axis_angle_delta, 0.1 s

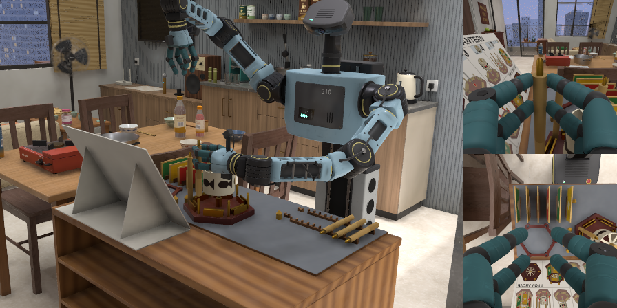R 405 -356 419, -17 0 -98, 0 100 0, 24, tips 19 -20 131, 19 20 131, -19 20 131, -19 -20 131. L 598 -75 212, -1 -100 -1, -100 1 0, 10, tips 19 13 130, 19 -13 131, -19 -13 131, -19 14 131. Base. Camera 1582 962 590, -71 -66 -25, -68 73 2

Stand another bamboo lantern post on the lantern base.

right rotation: -0.99 -0.14 0.02 0.1; index: 0.0 0.0 0.0; middle: 0.0 0.0 0.0; ring: 0.0 0.1 0.0
left position: 0.0 -0.1 -0.6; rotation: 0.95 -0.29 0.07 0.1; gripper: 0.0; thumb: 0.0 -1.2 -0.5; index: 0.0 1.9 -0.9; middle: 0.0 1.9 -0.9; ring: 0.0 -1.8 -0.8
base: 0.0 0.0 0.0
